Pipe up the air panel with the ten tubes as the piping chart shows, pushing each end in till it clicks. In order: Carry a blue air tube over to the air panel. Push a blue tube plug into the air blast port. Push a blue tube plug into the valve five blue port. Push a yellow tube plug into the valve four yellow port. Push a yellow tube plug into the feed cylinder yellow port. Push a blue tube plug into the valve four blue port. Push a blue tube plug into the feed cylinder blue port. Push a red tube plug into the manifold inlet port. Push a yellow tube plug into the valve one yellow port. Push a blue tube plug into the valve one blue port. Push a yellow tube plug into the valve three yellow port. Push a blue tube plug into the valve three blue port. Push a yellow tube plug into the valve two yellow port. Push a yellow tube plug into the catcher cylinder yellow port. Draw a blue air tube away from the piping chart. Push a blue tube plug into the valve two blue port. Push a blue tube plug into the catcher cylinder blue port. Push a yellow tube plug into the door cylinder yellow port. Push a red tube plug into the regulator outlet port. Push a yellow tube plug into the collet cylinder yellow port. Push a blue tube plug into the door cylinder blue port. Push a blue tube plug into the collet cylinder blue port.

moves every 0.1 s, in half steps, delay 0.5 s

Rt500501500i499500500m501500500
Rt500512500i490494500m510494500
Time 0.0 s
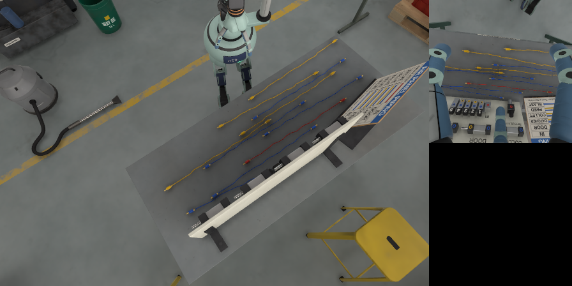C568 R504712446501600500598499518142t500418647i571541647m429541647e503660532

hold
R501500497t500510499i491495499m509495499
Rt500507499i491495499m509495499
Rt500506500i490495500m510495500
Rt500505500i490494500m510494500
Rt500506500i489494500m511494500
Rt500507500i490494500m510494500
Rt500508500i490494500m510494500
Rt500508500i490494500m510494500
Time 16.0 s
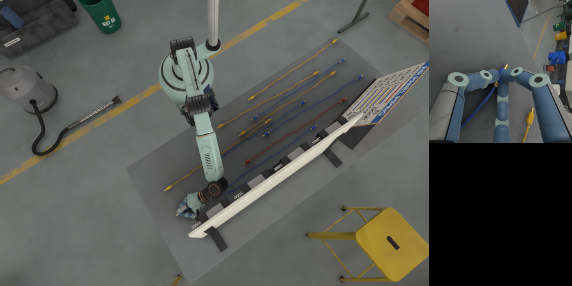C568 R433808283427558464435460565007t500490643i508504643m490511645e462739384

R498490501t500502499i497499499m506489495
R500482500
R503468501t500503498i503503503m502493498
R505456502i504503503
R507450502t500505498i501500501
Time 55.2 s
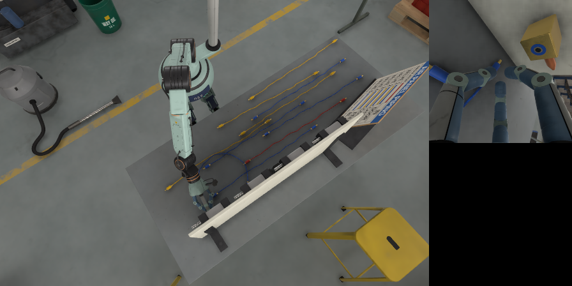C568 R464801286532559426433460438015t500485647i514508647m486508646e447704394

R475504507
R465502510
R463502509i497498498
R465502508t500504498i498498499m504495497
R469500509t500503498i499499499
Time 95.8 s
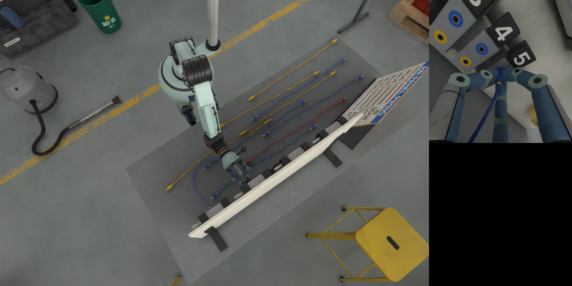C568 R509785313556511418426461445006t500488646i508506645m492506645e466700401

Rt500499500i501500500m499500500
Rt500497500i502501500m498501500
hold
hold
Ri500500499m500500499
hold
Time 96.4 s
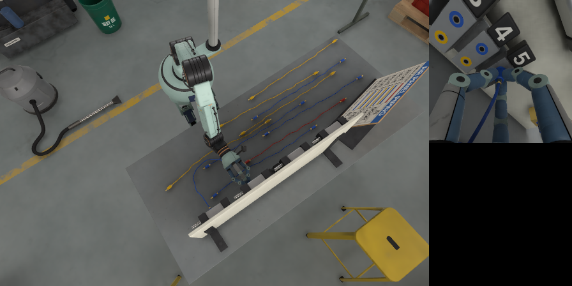C568 R509784314556510418426461445007t500487646i509506646m491506646e465700401

R499498503t500495500i505503500m495503500
R488492515t500493500i507504501m493504501
R475482530i507504501m493503501
R460464542503506501500i505502501m495502501
R446448545506516504500
R434440540506526506500
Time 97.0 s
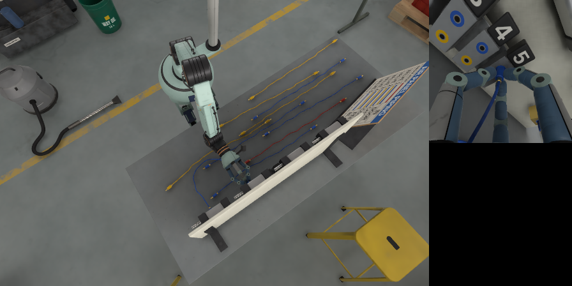C568 R508784314556510418426461445012t500484646i511507645m489508646e465700401

R426442530509532507500m499500500
R424448520512534509500
R424454514512536509500
R425464509512538509500
R425472505513538506500
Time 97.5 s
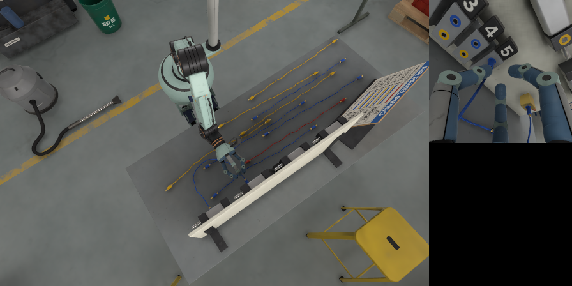C568 R500777322551513415424461448028t500477646i519511646m481511647e462690409

R424480501513538506500
R425488499515538505500
R427494498514538504500
R427500496513538502500
R428512494513536502500
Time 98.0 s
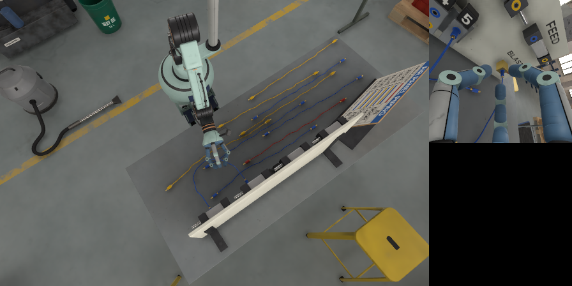C568 R479765328522524405414459470029t500477646i519511646m481511647e457674428

R430520493515536501500
R433530490515538501500
R435538491515538499500
R439548490514538497500
R444558490514538497500
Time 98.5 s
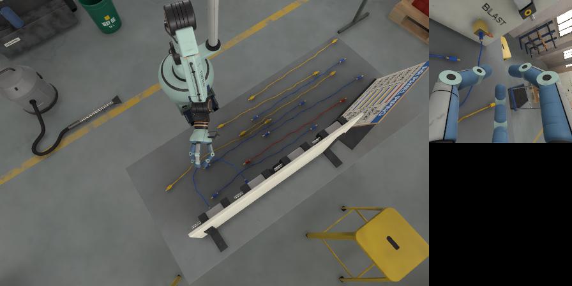C568 R458762329490536407409459494029t500477646i519511646m481511647e454669435

R449568488514536497500
R456576488513536495500
R464584489511534496500
R473584488509528497500
R481568490506518498500
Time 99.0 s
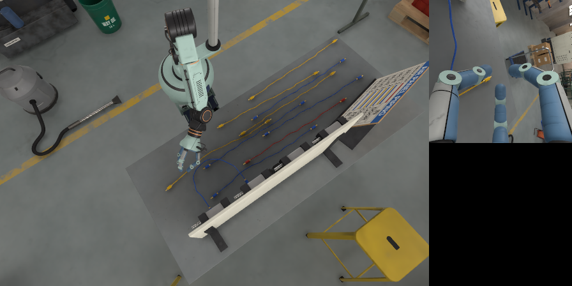C568 R439771327461548421411459519029t500477646i519511646m481511647e455673428

R487550492503510497500
R493526498
R498508501
hold
hold
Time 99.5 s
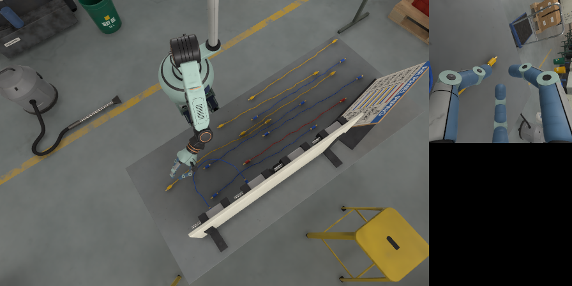C568 R428792324442557442419459541029t500477646i519511646m481511647e457686411

R490504489
R477508478
R469514471
R466522470500498500500
R469530473
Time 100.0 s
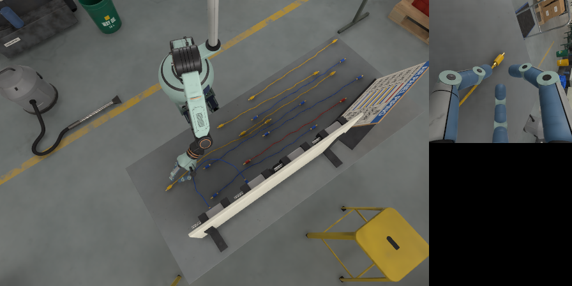C568 R426799323440559446420460544029t500477646i519511646m481511647e457691406

R478536480
R487532488
R494524496t500505500i495497500m505497500
R498520501500498500500t500509501i490494500m509493500
R498520501
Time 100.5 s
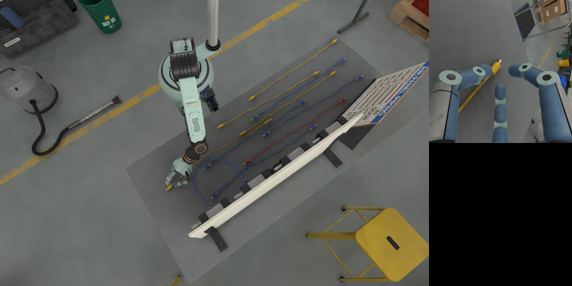C568 R420802318440559446420460544029t500477646i519511646m481511647e454695402

R497516499t500497501i497498498m501496499
R496516501t500496500i496498496m503492496
Rt500499499i493496494m507489493
R498512501i494497496
R499510503t500501501i495497498m506490495
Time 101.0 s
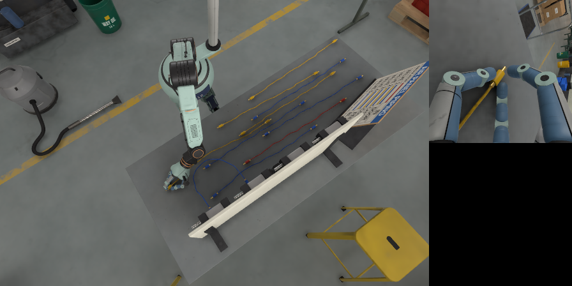C568 R417808315441558445420460544016t500487644i516509647m487511646e453700398

R499508503
hold
R498508501
hold
R498506501m505489495
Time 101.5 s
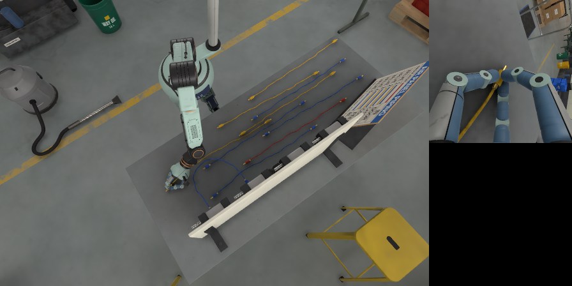C568 R417809314441558444419460544007t500490642i508505643m491511645e453701397

R498502501
R498498501
R498490501
R501480502i498500499m506491496
R503466503t500503499i504503502m502494498
R506454504t500503498
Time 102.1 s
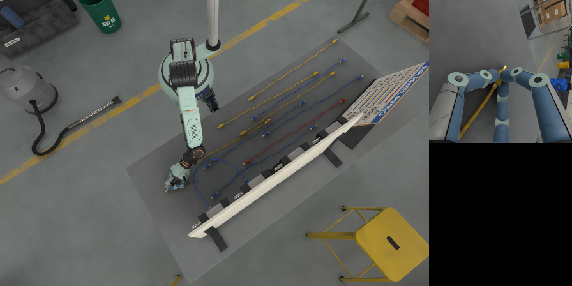C568 R417808315441558444419460543006t500489643i507504643m490510645e453700398

R506452504t500502499i503502502m500496499
R504456505t500501499i502501501m500497500
R501474502
Rt500503499
Rt500503499m502497499
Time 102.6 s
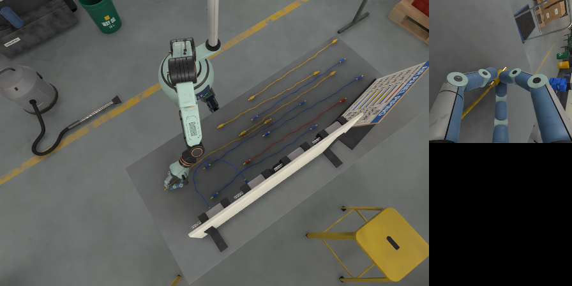C568 R417803315441559445419460543007t500486645i506504643m489508645e453697400

R502500499
Ri499499500m503497498
hold
R498496501499502503500m503498498
R489478500494502506500
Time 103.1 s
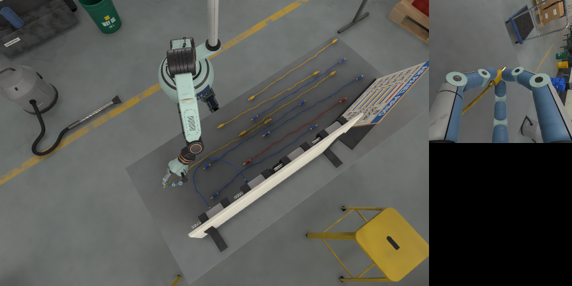C568 R418795316441559445419460543011t500486645i509506644m487508646e452691405

R478456499488500513500
R468434499481498519500
R463420498477498525500
R464410500475498526500t500503499m503497499
R465404502475496526500t500504498i499499499m504497498
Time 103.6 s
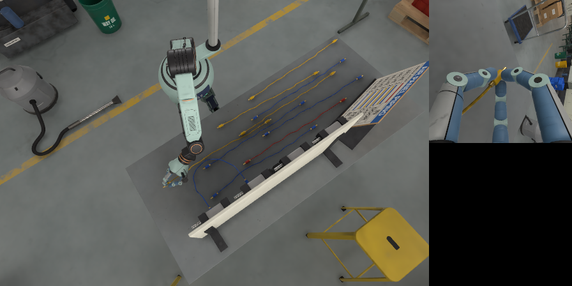C568 R417794316440558445420459544009t500486645i508505644m488508646e453691405

R470402506475492526500t500505498i498499498m505496498
R477398508474490524500t500505498i497498498m506495497
R482398510476488521500t500506498i496498498m507494497
R486398514478484521500t500506497i496498498m507493496
R486398515479482518500
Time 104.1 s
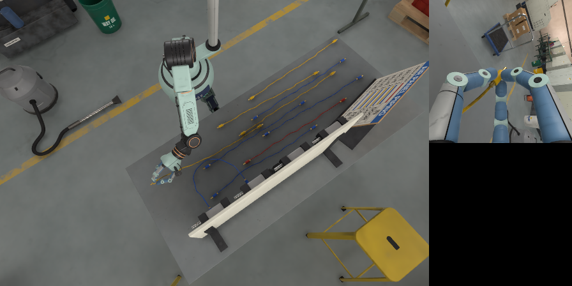C568 R408773315432533435428453551009t500486645i508505644m488508646e451686410

R488398515480482516500t500505497i499500500m506493496
R489396512482480515500t500506497i499499499
R489396512483478512500t500505497i500499500
R489394510484478510500t500503498i502501501m503495497
R490396508486478507500
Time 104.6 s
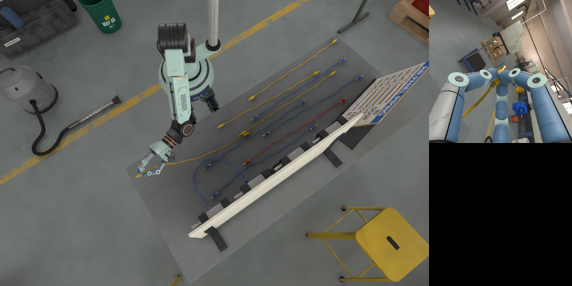C568 R403745318436505423432450553005t500488645i505503642m489509646e447677420

R489394506486476507500m503495498
R489396506486474507500t500502500i503502502m500497500
R491398505489474504500
R492396503491474503500
R494394500491472503500i499500500m503496498
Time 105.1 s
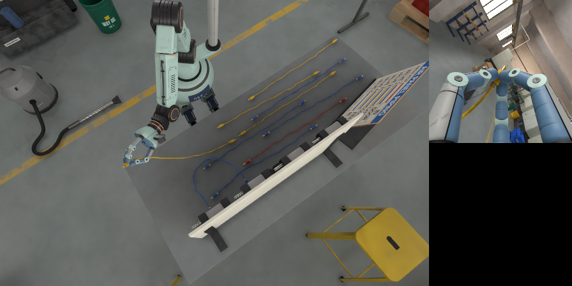C568 R400716321453485413428451548006t500487644i506503642m489509646e444668436

R493394498490470501500
R494398496490470501500
R496396495492470501500t500503499m503497499
R498398494492470501500t500504498i499499499m504496498
R498404494492470501500t500503499i501500500m503497499
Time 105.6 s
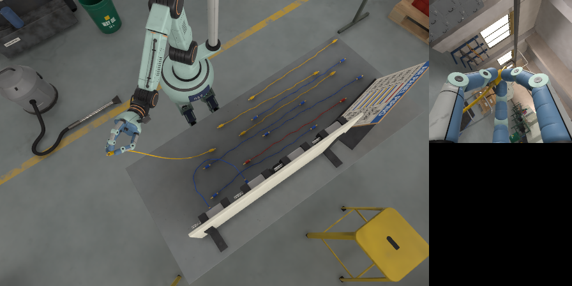C568 R398687322475473407420452535009t500487645i509505644m488509647e443663449

R498424494496474499500t500504498i500499500m504496498
R500446494496482499500i499499499m505495497
R501470497497490499500t500503499i500500501m503496498
hold
hold
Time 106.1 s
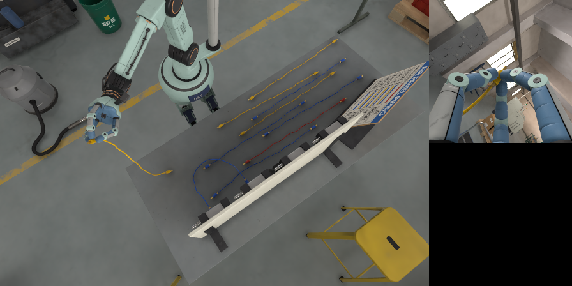C568 R398658321502465406413453516008t500487645i507504644m488509647e442662452

hold
hold
hold
hold
hold
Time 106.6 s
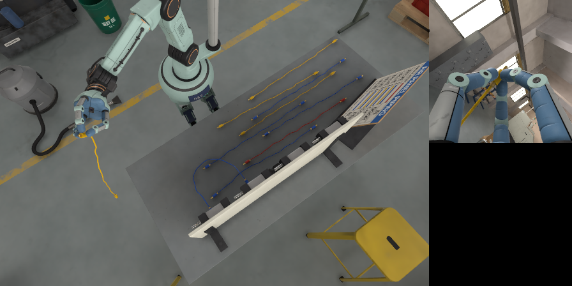C568 R398648320512463408412454507008t500487645i507504645m489509647e439663449

hold
R514514504498496501500
R532532506498492501500
R552548509502488499500
R567560515504486501500
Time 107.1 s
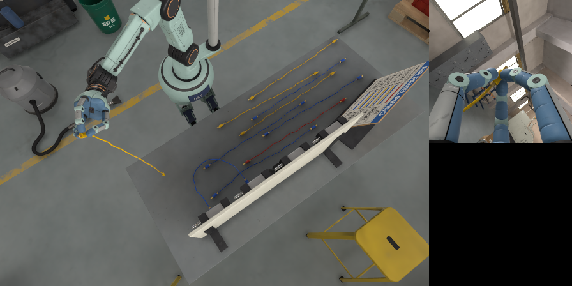C568 R398648320512463408412454507008t500487646i508504645m489509647e439663449

R575562520505486502500i499500499m504496498
R579562521507488502500t500505498i498499499
R583564518510488503500t500506497i497498498m506495497
R580564516510488503500t500506497i497498498m507494496
R580566516510488503500t500506497i496498498m508493496
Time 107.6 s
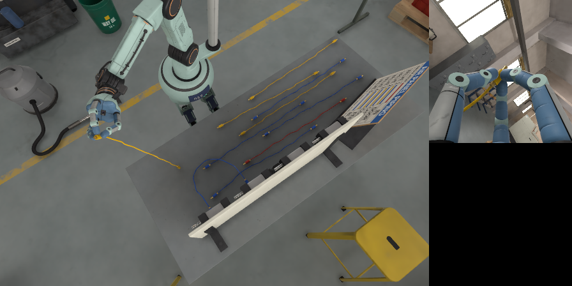C568 R407656322518463409411454501008t500487646i508504645m489509647e440662450

R580566516510488505500t500507497i496498498m508492495
R577564515512488504500t500507496
R577566515512488504500
R579570514514490504500i497499498m508491495
R577570515514490504500
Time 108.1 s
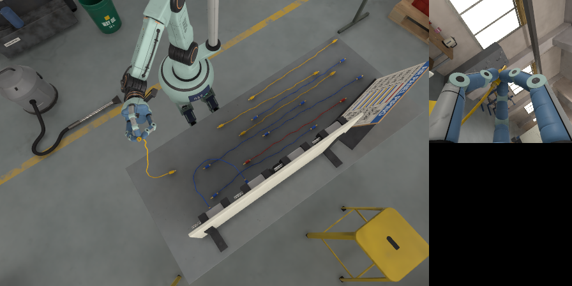C568 R429674327528470409413453489005t500489645i506503643m490510647e445661456

R574570516515490505500
R574572516517490505500
R572574517518490504500
R570576518518492504500i498499499
R567578517518492504500
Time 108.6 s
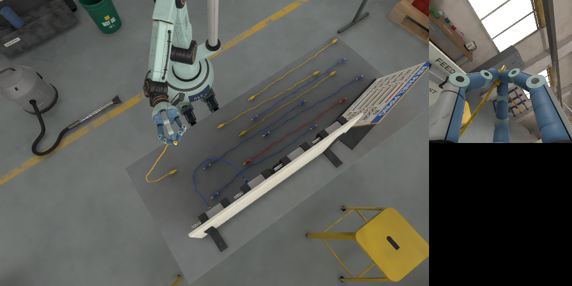C568 R450693330537481409416452476004t500489645i505503643m490510647e446661459

R565578515518492504500
R563580516518492504500
R561584517521492505500t500506497i500499500m506491495
R556586514522492507500t500507497i499499500m507491495
R551588512522494507500t500507496i499499499m508490494
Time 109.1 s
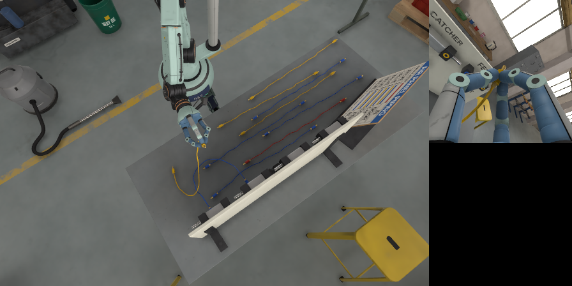C568 R470714335544496411420454462004t500489645i505503643m490510647e447661458

R550590510522492507500
R547592507524492508500t500507496i500500499m506491495
R542592504523492511500i499499499m507490494
R540594501523492511500m507490495
R539594497524492513500i499499500
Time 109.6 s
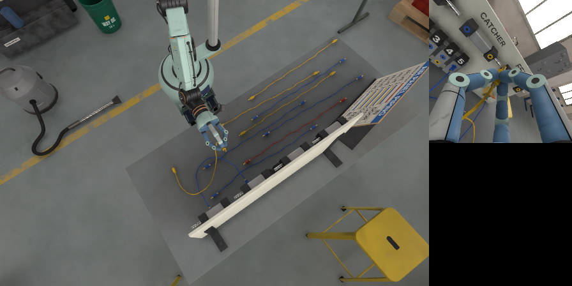C568 R486737339550515415425458449005t500489645i505503643m490509647e448663451

R537596491524494515500t500508496
R538594482522494514500
R541590473520494514500
R543574459517494511500
R545556448513496508500
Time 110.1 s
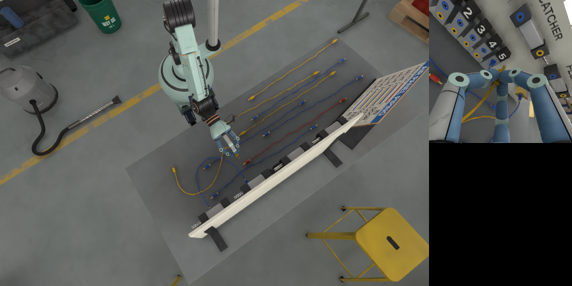C568 R499763340553537424432465436005t500489645i506503643m490509646e454668437

R537538449508498506500
R527520461t500505498i496498498m510491494
R515508478
Rt500504499i497499499m508492495
Ri499500500m506493496
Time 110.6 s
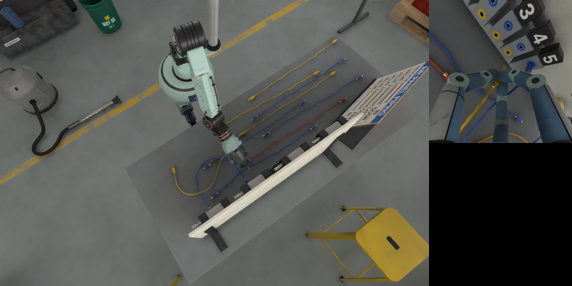C568 R510786332552556435440470426005t500489645i505503643m490509646e462679421

hold
hold
Ri498500499m506493496
hold
hold
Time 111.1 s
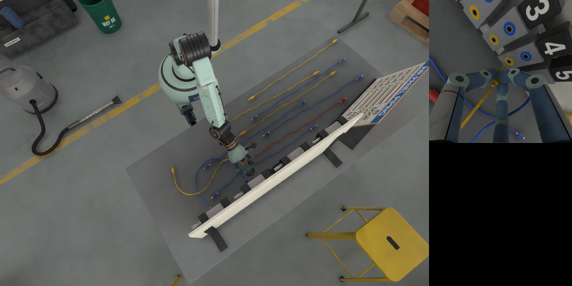C568 R515791325551558436441470425004t500487646i505502643m491509646e465686414

hold
R508498493500506500500t500506497i498499499m507492495
R513498489500510500500t500507497i497499498m508492495
R513500489
R507502491
